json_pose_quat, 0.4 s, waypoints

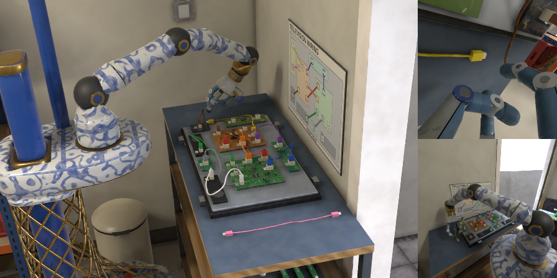R 499 242 59, -58 11 -81, -79 16 59, 38, tips 0 28 103, 23 13 147, -23 13 146. Base. Camera 103 -1743 1053, 16 86 -49, 97 -22 -6
{"arm": {"position": [0.499, 0.242, 0.059], "rotation": [0.199, 0.605, -0.734, -0.237], "gripper": 0.038, "thumb": [0.000, 0.028, 0.103], "index": [0.023, 0.013, 0.147], "middle": [-0.023, 0.013, 0.146]}, "base": [0.000, 0.000, 0.000]}

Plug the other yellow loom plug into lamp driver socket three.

{"arm": {"position": [0.502, 0.239, 0.010], "rotation": [0.218, 0.683, -0.664, -0.210], "gripper": 0.039, "thumb": [0.000, 0.029, 0.102], "middle": [-0.023, 0.013, 0.147]}}
